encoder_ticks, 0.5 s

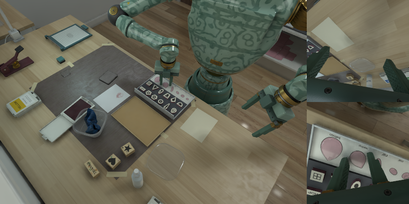R joints 64 52 -89 135 87 -104 96, 315 -186 19, 1 1 -100, -35 94 0, 34. L joints 81 61 -71 122 108 -85 24, 467 196 177, 21 -36 -91, 86 50 0, 100. Torso joints 272. Base. Camera 951 60 753, -54 -26 -80, -46 89 2
2772,2637,1039,3580,3035,864,3136,34,2966,2745,1235,3441,3272,1081,2321,100,272,0,0,2048

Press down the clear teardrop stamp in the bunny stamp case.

2771,2632,1037,3577,3033,862,3141,34,2967,2745,1235,3441,3272,1081,2321,100,272,0,0,2048
